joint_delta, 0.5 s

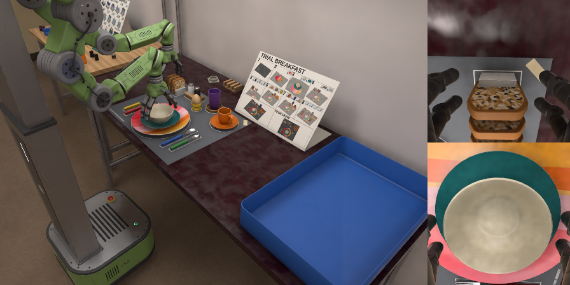R joints -11 -37 55 85 47 -130 -122, 368 -140 56, 0 0 -100, -100 0 0, 126, tips 18 -79 144, 18 79 144, -18 79 144, -18 -79 144. L joints -11 37 2 58 139 120 -35, 616 92 65, 0 0 -100, 100 -9 0, 92, tips 18 54 146, 18 -54 146, -18 -54 146, -18 54 146. Torso joints 771. Base. Camera -337 -1214 823, 56 57 -60, 71 -70 0

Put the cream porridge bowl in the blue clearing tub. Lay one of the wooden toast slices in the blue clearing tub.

R500500500500500500500489t500513503i500485503m500485503r500515503 L500500500500500500500489t500496500i500509500m500509500r500491500 B500500500
